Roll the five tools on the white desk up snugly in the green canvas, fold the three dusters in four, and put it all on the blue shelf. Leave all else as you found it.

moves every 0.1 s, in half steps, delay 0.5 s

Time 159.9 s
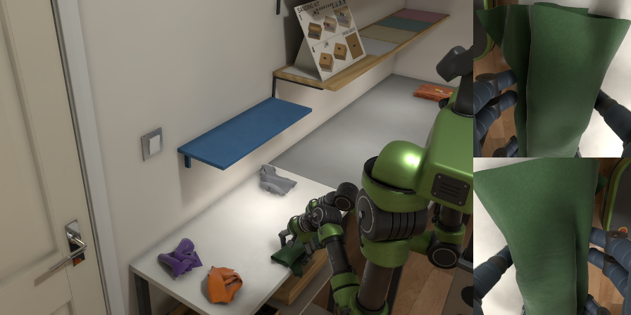C529 R569768580483598503579515441068t500457645i512542647m488542646e668741536 L553767559493598517420484558069t500544645i512458647m488458646e585742459

R501500499t500503500i500497500m500497500 L503500497
R503500497501502501500t500508500i500494500m500494500 L504500496t500496500i500504500m500504500
R506500494t500513499i500491500m500491500 L507500496501500501500i500503500m500503500
R507500493503500503500t500513498i500491499m500491499 L509498494503500503500t500491500i500506500m500506500
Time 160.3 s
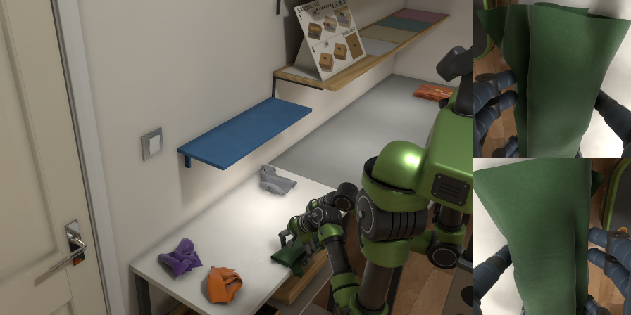C529 R568768580483598502579515441070t500456645i512543647m488543646e668741536 L553767559493598517420484558069t500544645i512458647m488457646e585742459

R510500493503500503500t500513498i500491499m500491499 L509498494t500487498i500509499m500509499
R510502493t500511499i500490499m500491499 L509498494503500503500t500488498i500510499m500510499
R509502494503500503500t500509499i500491499m500491499 L507500493503498503500t500489498i500510499m500510499
R507502493t500508499i500491499m500491499 L507500493501498504500t500491499i500509499m500510499
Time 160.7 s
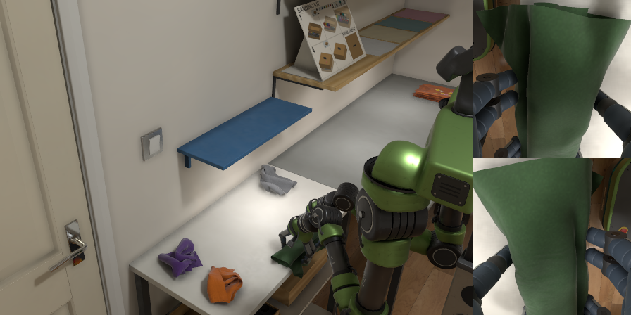C529 R569767580482598503578516440061t500460645i512538647m488538646e668741536 L553768559493598517420484558065t500541645i512460647m488460646e585742458

R507502493501500504500t500508499i500492499m500492499 L507498493501498504500t500492499i500509499m500509499
R507500493i500492499m500493499 L506498494501500504500t500494499i500508499m500509499
R507500493t500507499i500492499m500492499 L506498494503500503500t500494499i500508499m500508499
R507500493501500501500t500508499i500492499m500492499 L507498496503500503500t500495499i500507499m500508499
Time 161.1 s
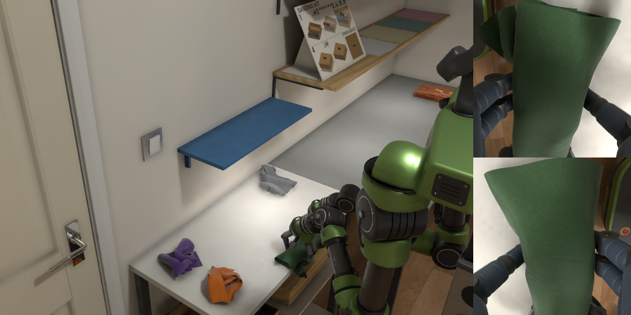C529 R570767579480598505578518440044t500471644i512532646m488531646e671741535 L554767558491598518420482558044t500529644i512468646m488468646e585742457

R506500494t500507499i500493499m500493499 L507498496503500503500t500494500i500508499m500508499
R506500494503500503500t500507499i500493499m500493499 L507498496503500503500m500508499
R506500494t500506499i500493499 L506498494t500495500i500507499
Ri500495499 Lt500498500i500505500
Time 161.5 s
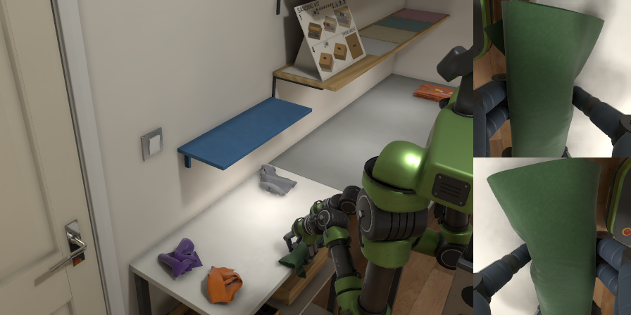C529 R571767578479598505578520441034t500475644i512526646m488526646e674740534 L555767557489598519421480557032t500523643i512474646m488473646e586742455

Rt500502501i500497500m500497500 Lt500499500i500503500m500503500
R501500499t500500501i500499500m500498500 Lt500500501
Rt500499501m500499500 L501500499t500501501i500501500m500501501
R501502499m500499500
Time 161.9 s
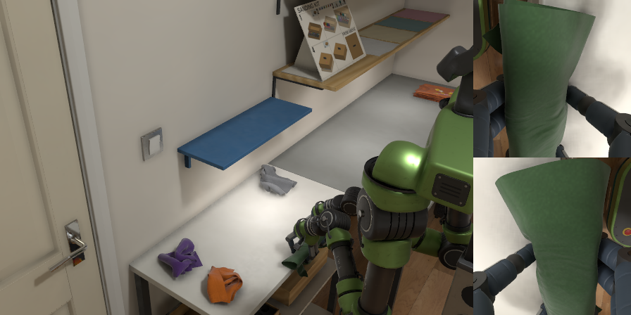C529 R572767577477597507578522441025t500480643i512522646m488522645e676740533 L556767557487597520421478557024t500519644i512478646m488478645e586742454

Rt500499501i500500501
Rt500499501
Rt500498501 Lt500501500
Rm500499500
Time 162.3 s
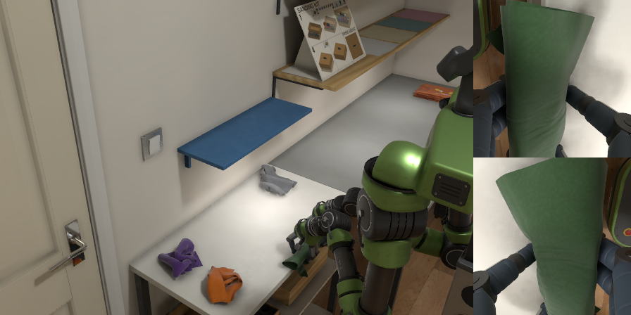C529 R572767577477597507577523441025t500480644i512521646m488522646e676740533 L557767556487597520421478557024t500520645i512479646m488479646e586742453

Lm500501500
hold
hold
Li500500501
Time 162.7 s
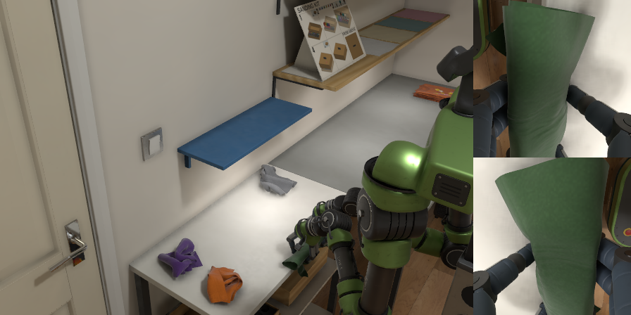C529 R572767577477597507577523441025t500479644i512522647m488522646e676740533 L557767556487597520421478557025t500520645i512479646m488479647e586742453

hold
hold
hold
R501502499 L501500499
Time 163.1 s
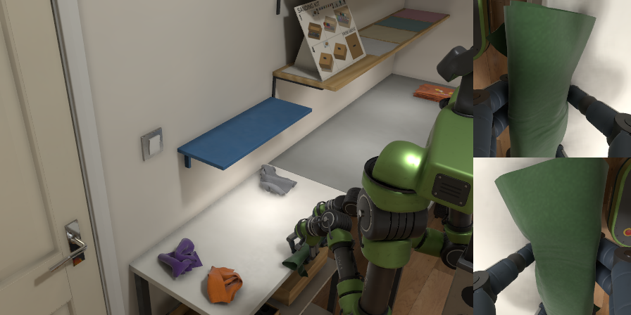C529 R572767577477597507577523441026t500479644i512522647m488522646e676740533 L557767556487597520421478557025t500521645i512479646m488479647e586742453

R503500497t500500501i500498500m500498500 L504498496t500501501i500502500
R504500496t500502500i500496499 L506498494t500497500i500505499m500504499
R506500494t500506498i500493498m500495499 L506498494t500493498i500508498m500507498
R507500493499500499500t500511497i500491497m500492498 L507498496t500489496i500509497m500509497
R507500493 L509498494t500489496i500508497m500509497
R507498493 L509496494
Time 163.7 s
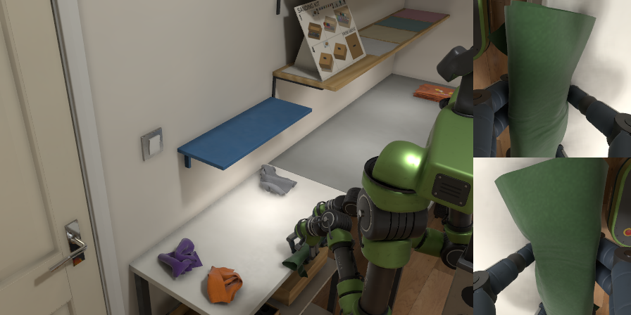C529 R572767577477597507577523441026t500479645i512522647m488522646e677740533 L557767556487597520421478557026t500521645i512479647m488478647e586742453

R507498493t500508498i500495499m500494499 L507496493t500493498i500506498
R507498493i500495499m500495499 L506496494i500505499m500504499
R507498493t500505498i500495499m500495499 L506496494t500496499i500504499m500504499
R509498494t500505499i500495499 L507496493
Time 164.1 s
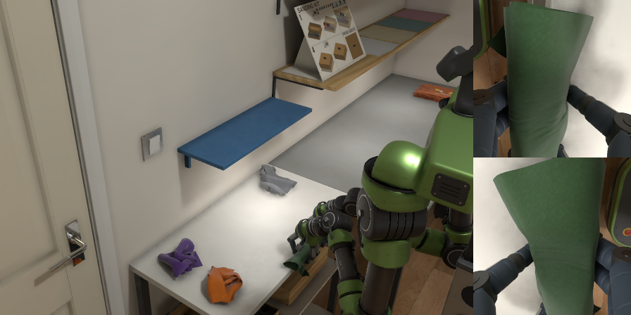C529 R573767576477597507577522441019t500481644i512517645m488519646e677740533 L558767556487597520421478557019t500519644i512483646m488482645e586742452

R509496494m500496499 L507496493i500504499m500503500
Rt500505499i500496499m500496499 Lm500503500
R503498497i500495499m500496499 Lt500497499
Rt500505498m500496499 Lt500496499i500504499m500503499
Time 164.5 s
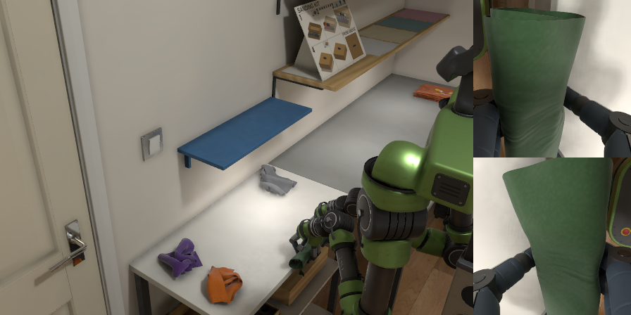C529 R574767576477597506578522441009t500487643i512513645m488514645e678739532 L559767555487597520421478557007t500512642i512488645m488487644e586742452

Rm500496499
Ri500496499m500496499 Lm500503499
Rt500505499 Lt500496499
Li500504499
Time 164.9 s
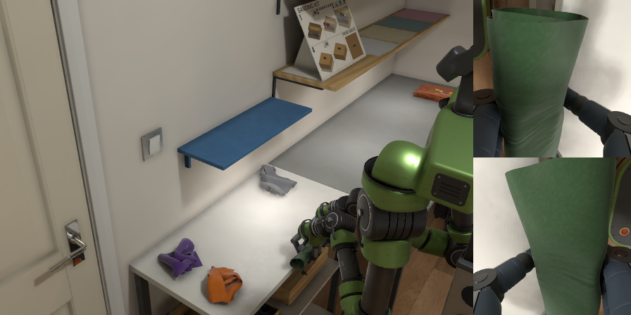C529 R575767575477597506578522441006t500489643i512511645m488512645e679739532 L560766554487597520421478557005t500511642i512490644m488489644e586742451

Ri500496499 Lm500503500
Rt500505498m500496499 Lt500496499
hold
Ri500495499 Lt500495498i500504499m500504499
Rt500506498
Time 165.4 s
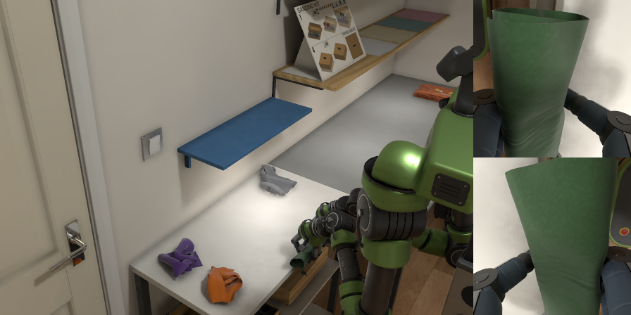C529 R575767575478597506578522441003t500490643i512509645m488511645e679739532 L560766554487597520421478557004t500511643i512491644m488490644e586742451

Rm500496499 Li500505499
Rm500495499
R501498499 L501498499499500499500
R501490499499500499500i500495498 L501492499t500494498
R501482499497500497500 L501482499497500497500
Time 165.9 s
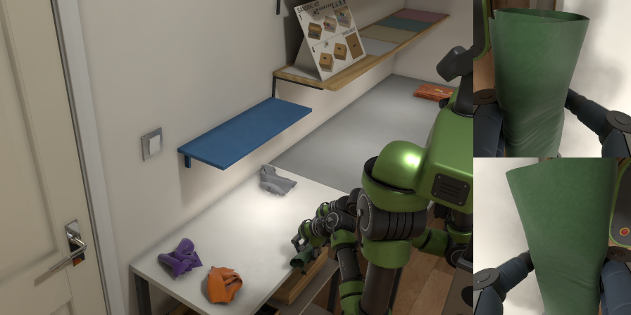C529 R575767575477597506578522441003t500490643i512509645m488511645e679739532 L560766554487597520421478557003t500511643i512491645m488491645e586742451

R499472499496500496500 L499474499497500494500
R497468500496500493500 L497468500496502493500m500504499
R493464504496500493500t500505498i500496499m500496499 L493466504496502493500
R489464508496500493500t500506498i500495499 L487464507494502494500i500505498
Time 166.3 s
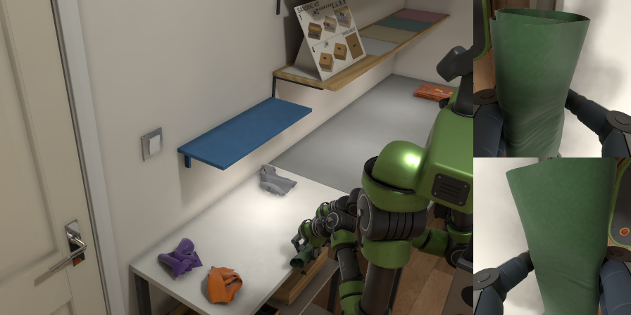C529 R575767575478597506578522441002t500490643i512509645m488510645e679739532 L560766554487597520421478557002t500511643i512492645m488491645e586742451

R484466510494498494500i500495498m500495498 L484464510494500494500
R481466512494498494500t500507497 L481466512494500494500
R479468512494498494500 L477468514496500493500
R477468514494500491500i500495498 L477468514494500491500
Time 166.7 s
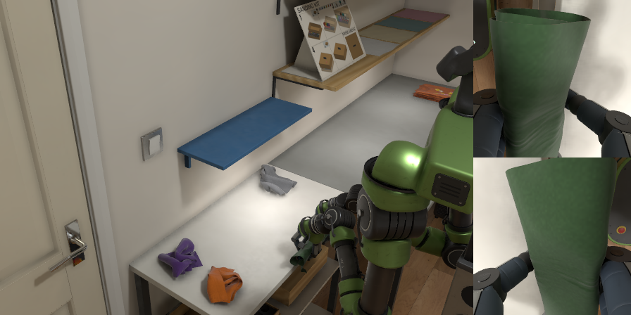C529 R575763575480598504578519440002t500490643i512509645m488510645e675740534 L559763554490598518420481558002t500510643i512492645m488491645e586742454

R476468515494500491500 L476470515
R474470517 L476470515494500494500
R474472517496498496500 L474472517496502496500
R473474518 L473474518496502496500
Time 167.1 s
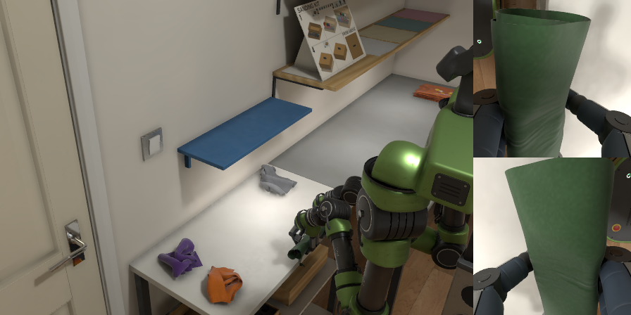C529 R572758577483599502579514440002t500490644i512508645m488510645e667742536 L557757556493599516420485558002t500511643i512492645m488492645e585742461

R473476518497500497500 L471476519
R471478519497500497500 L471478519497500497500
R470478521 L471480519
R471478519497500497500 L471480519499500496500
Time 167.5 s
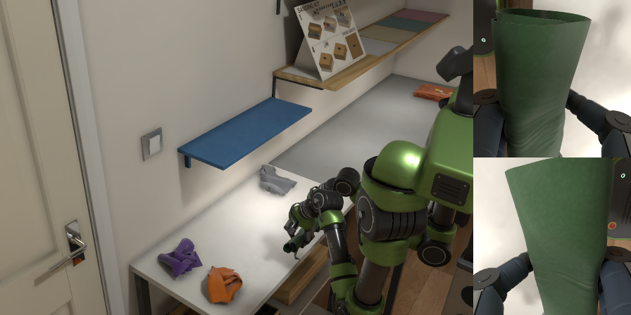C529 R568753579487599499579510440001t500490643i512508645m488510645e658742540 L553753559497599513420490559002t500511643i512492645m488492645e583741468

R471480519 L471480519
R474480517 L473482518
R476482515499500499500 L476484515499500499500
R481486512 L481486512
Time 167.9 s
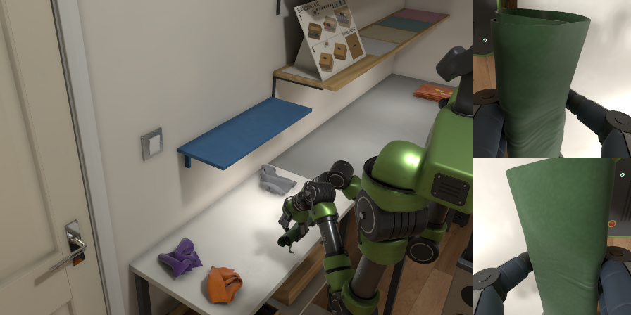C529 R564750582489599497580507440001t500490643i512508645m488510645e650742544 L549750562499599511420492559002t500511643i512492645m488492645e581740474

R487490507 L487490507
R493494504
L497496500
hold
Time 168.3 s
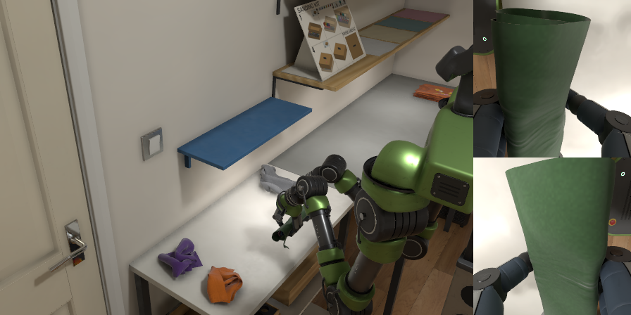C529 R560747585490599496580506440001t500490643i512508645m488510645e643741547 L544747565501599511420494559002t500511643i512492645m488492645e578739479

hold
hold
hold
hold
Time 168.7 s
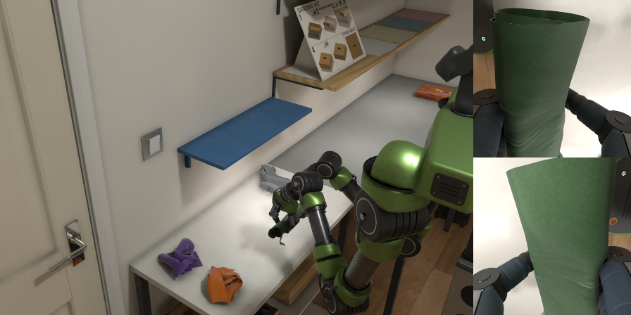C529 R557746587491599496580505440001t500490643i512508645m488510645e641741548 L542746566501599510420495560002t500511643i512492645m488492645e578738481

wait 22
R501496499 L501496499
R501486499e499488501 L501486499e499488501
R501474499e499474501 L501474499e499474501
R501458499e499458501 L501458499e499458501
R503444497e496448501 L500444497e499448504
R503430497e490442504 L500432497e497442508
R500430497e491442503 L500432497e497440508
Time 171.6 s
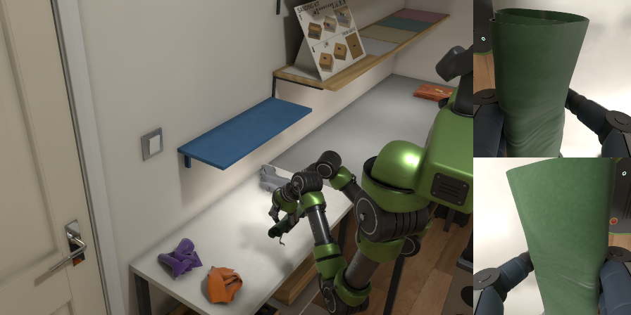C529 R557745587491599496580505440001t500490643i512508645m488510645e640740548 L542745566501599510420495559002t500511643i512492645m488492645e577738482

R501434499e494442503 L501436499e497442506
R501440499e496442501 L501440499e499442504
R501444499e499442501 L501442499e499442501
R501442499e499442501 L501442499e499442501
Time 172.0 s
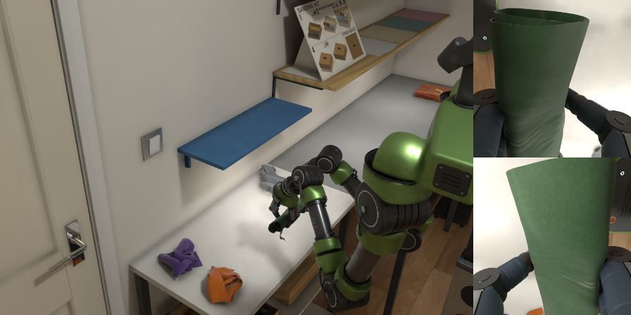C529 R557738587491599496580505440001t500490643i512508645m488509645e640733548 L542737566501599510420495559002t500511643i512492645m488492645e577731482

R501442499e499442501 L501442499e499442501
R501440499e499442501 L501442499e499442501
R501440499e499442501 L500442497e499442501
R500442497e499442501 L500442497e499442501
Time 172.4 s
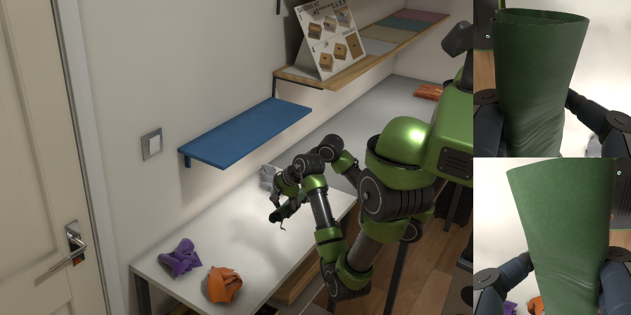C529 R557728587491599496580505440001t500490643i512508645m488510645e639724549 L542728566501599510420495559002t500511643i512492645m488492645e577722482

R500442497e499442501 L500442497e499442501
R501442499e499442501 L501442499e500442500
R501440499e499442501 L501442499e499442501
R501442499e499442501 L501442499e499442501
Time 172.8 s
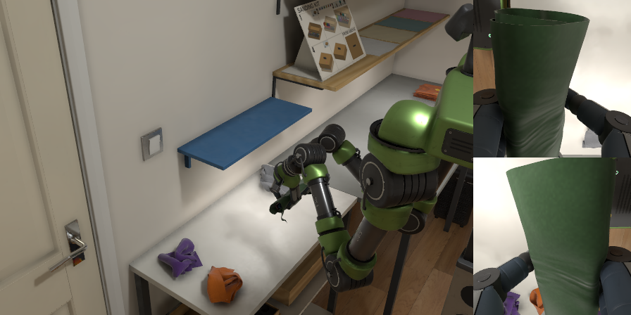C529 R557719587491599496580505440001t500490643i512508645m488510645e639716549 L542719566501599510420495559002t500511643i512492645m488492645e577713482

R503448497e501444499 L501448499e500444497
R503460497e506450497 L501460499e500450494
Re506466497 L503476497e500466494
hold
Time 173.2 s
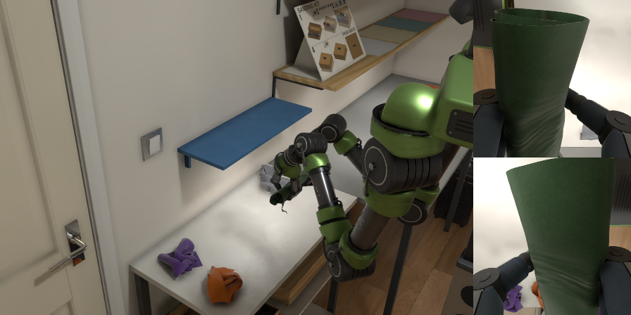C529 R557710587491599496580505440001t500490643i512508645m488510645e639707549 L542710566501599510420495559002t500511643i512492645m488492645e577704482

R500494497
hold
hold
R501496499
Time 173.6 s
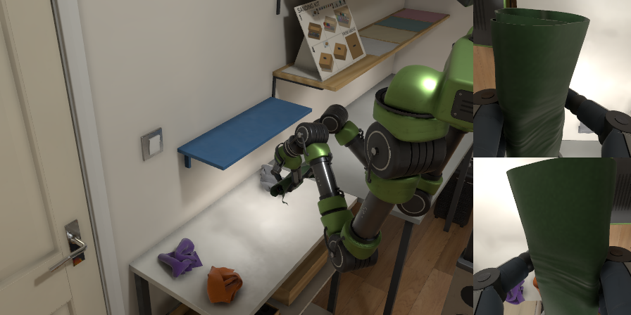C529 R557704587491599496580505440001t500490643i512508645m488509645e640699548 L542703566501599510420495560002t500510643i512492645m488492645e577697482

hold
R499488499 L499488499
R493470501 L492472500
R486450503501500501500 L483452503
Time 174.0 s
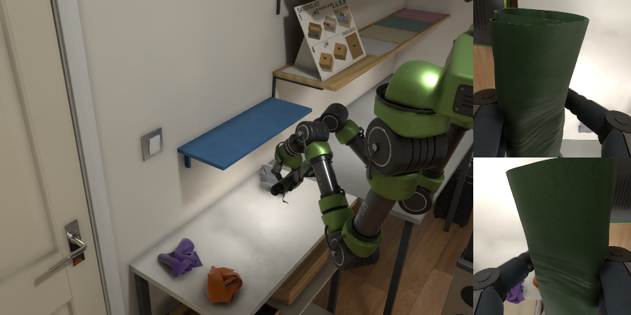C529 R557703587491599496580505440001t500490643i512508645m488510645e641698548 L542703566501599510420495559002t500510643i512492645m488492645e578696481

R479436504 L479438504501500501500
R474426505 L476428507
R473420507501500501500 L473422507501500501500
R472416508503500503500 L472416508501500501500
R469414508 L469416508503500503500
